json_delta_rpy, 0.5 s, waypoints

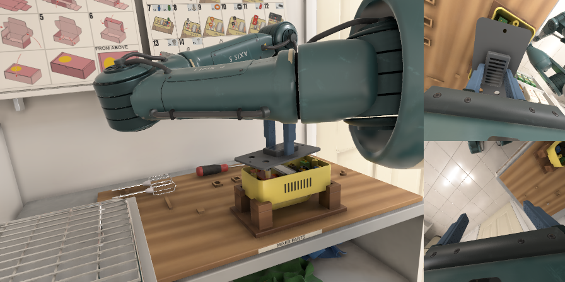R 416 -27 1236, 0 0 -100, 0 100 0, 110. L 317 321 1043, 0 0 -100, -73 -68 0, 39. Base. Camera -270 352 1213, 95 18 -25, 16 -98 -9

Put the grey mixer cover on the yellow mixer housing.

{"right": {"position": {"x": -0.2, "y": 0.1, "z": 0.1}, "rotation": {"roll": 0.0, "pitch": 0.1, "yaw": 0.0}}, "left": {"position": {"x": 9.0, "y": -14.7, "z": -13.9}, "rotation": {"roll": -0.3, "pitch": -0.1, "yaw": -13.4}, "grip": 0.26}, "base": {"forward": 0.1, "left": 0.0, "turn_left": 0.0}}
